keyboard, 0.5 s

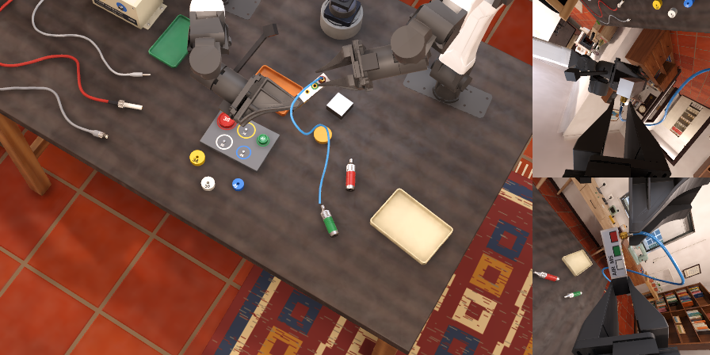R 36 1489 824, 82 18 -55, -4 -93 -36, 21. L 89 1444 851, -96 26 -7, 17 39 -91, 23. Camera 1799, -1 91 41, 100 1 0

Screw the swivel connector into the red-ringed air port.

R> a10 r16 w36 e30 j12 x10 L> d2 f4 w4 i1 q38 l19
